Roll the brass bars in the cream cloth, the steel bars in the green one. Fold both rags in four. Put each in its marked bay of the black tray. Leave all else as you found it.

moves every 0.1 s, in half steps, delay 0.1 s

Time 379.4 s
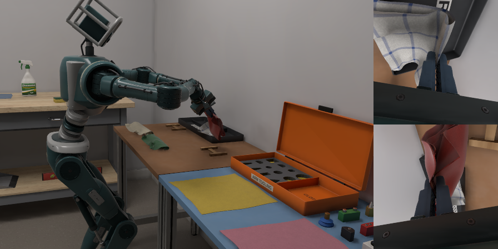C513 R535586686553569549436571470004e486549586 L541607742556583495580448530004e441550768

L517512507500500502500
L515514507499500504500
L513514506
L513514506500500502500
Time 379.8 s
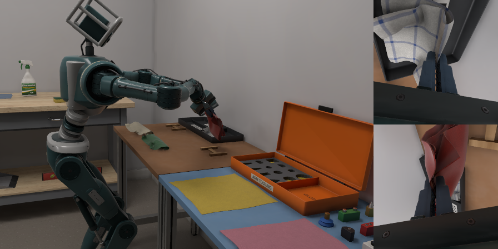C513 R535586686553569549436571470004e486549586 L544610743554584495581450530004e443553763

L512514504
L508516503500500502500
L508514503
L508514503497500504500
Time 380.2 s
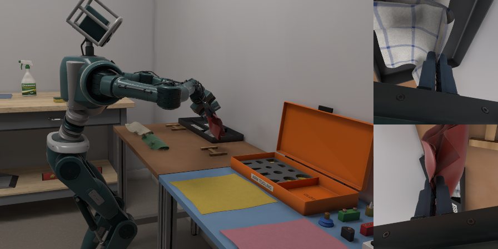C513 R535586686553569549436571470004e486549586 L547614744553585494582451530004e445555759

L508514503
L508514503500498502500
L504508503
hold
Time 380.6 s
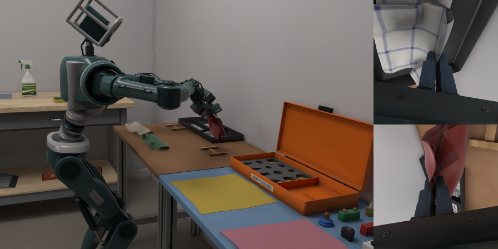C513 R535586686553569549436571470004e486549586 L548617745551586494582453531004e447557754

L500500500
hold
L500500500
hold
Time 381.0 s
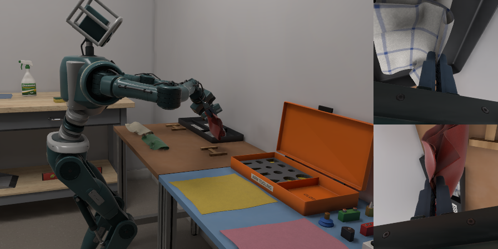C513 R535586686553569549436571470004e486549586 L548617745552585494582453531004e447557754

hold
L506506503500502498500
L512510504503502494500
L512512504503500492500
L512512504503498492500
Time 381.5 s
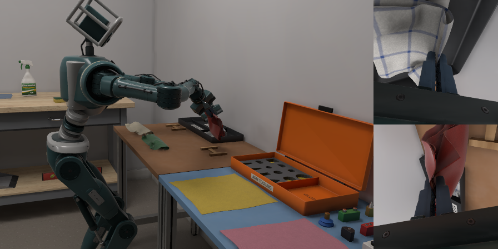C513 R535586686553569549436571470004e486549586 L550619746555584495581449530004e447558752

L511510506503500492500
L510510504503500494500
L508510503501500494500
L508510503501500494500
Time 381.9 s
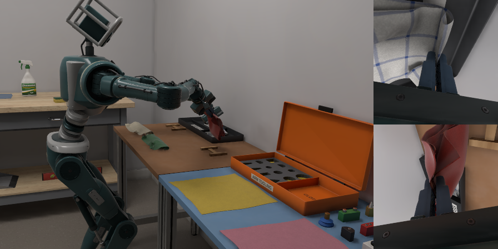C513 R535586686553569549436571470004e486549586 L552621747559581497578445529004e447560751

L508510503503500494500
L506510501503500494500
L504506501
hold
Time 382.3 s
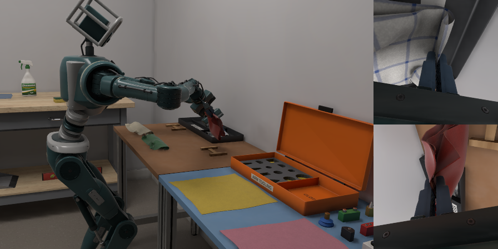C513 R535586686553569549436571470004e486549586 L554623747562579498576441528004e447562749

L500500500
hold
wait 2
L500500500500500498510
L500498500500500498513
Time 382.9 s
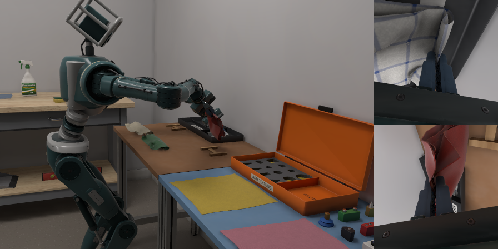C513 R535586686553569549436571470004e486549586 L554623747562579498576441528004e447562750

L500498500502500498500
L502498500502500498504
L502498500501500496500
L504496501501500494500
